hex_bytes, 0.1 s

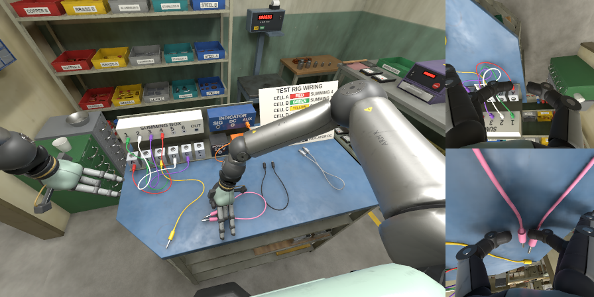R -27 662 289, -27 93 -24, 43 -11 -90, 24, tips 0 -22 128, 23 101 131, 0 20 131, -23 102 129. L -417 479 284, 1 98 22, -100 1 -1, 20, tips 0 20 129, 23 -103 129, 0 -18 130, -23 -102 129. Base. Camera 1516, 0 72 69, 100 0 0

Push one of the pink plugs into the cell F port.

800800800800800800CDC800800800800800800800800800800800800800800800800800800D63800800800800800800800800800800800800800800800
